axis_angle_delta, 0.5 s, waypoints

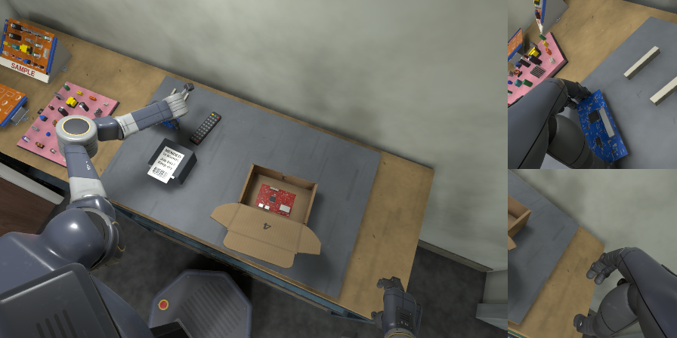R 483 -288 1133, 12 6 -99, 90 42 14, 52, tips 15 13 125, 24 80 125, 7 80 125, -10 41 66, -22 39 60. L 431 608 884, -1 2 -100, 29 -96 -2, 96, tips 15 11 123, 21 -105 124, 4 -108 124, -12 -103 122, -28 -100 105. Base. Camera 260 -92 1949, 25 28 -93, 75 -66 0

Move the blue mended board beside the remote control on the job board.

right position: 0.0 0.0 0.0; gripper: 5.2; thumb: 0.0 0.0 0.0; index: 0.0 0.0 0.0; middle: 0.0 0.0 0.0; ring: 0.0 0.0 0.0; little: 0.0 0.0 0.0
left position: 0.0 0.1 0.1; rotation: 0.79 0.59 0.12 0.1; gripper: 8.3; thumb: 0.0 -0.7 0.2; index: 0.0 0.6 0.2; middle: 0.0 0.7 0.1; ring: 0.0 0.6 0.0; little: 0.0 0.2 0.1
base: 0.0 0.0 0.0
